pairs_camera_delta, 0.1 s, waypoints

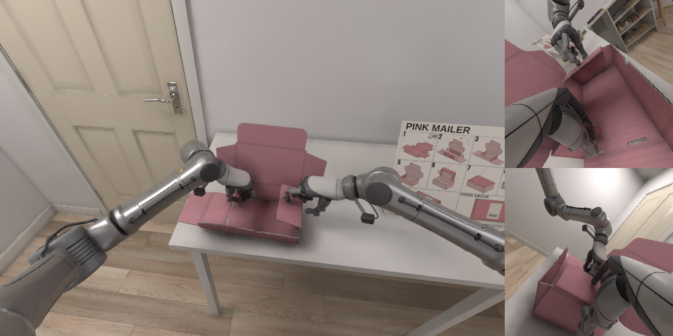R 139 117 702, -35 60 72, -87 -49 -3, 28, tips 15 25 122, 15 91 125, 7 47 80, -11 44 71. L -38 107 786, 0 64 76, -100 6 -5, 0, tips 18 -39 123, 20 -58 121, 7 -49 66, -11 -47 60. Base. Camera 643, 0 -74 -67

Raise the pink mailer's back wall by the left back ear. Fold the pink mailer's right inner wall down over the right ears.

R: position x=+1 y=+6 z=+3 rotation rx=-0.6 ry=+0.5 rz=-1.1 grip=-18 thumb thumb_x=+0 thumb_y=+0 thumb_z=+0 index index_x=+2 index_y=-17 index_z=-1 middle middle_x=+0 middle_y=+0 middle_z=+0 ring ring_x=+0 ring_y=+0 ring_z=-1 | L: position x=+0 y=-20 z=-15 rotation rx=-0.1 ry=+0.1 rz=+0.0 grip=+5 thumb thumb_x=-1 thumb_y=+4 thumb_z=+0 index index_x=-1 index_y=-5 index_z=+1 middle middle_x=+0 middle_y=+1 middle_z=+3 ring ring_x=+0 ring_y=+1 ring_z=+3 | base forward=+0 left=+0 turn_left=+0.0
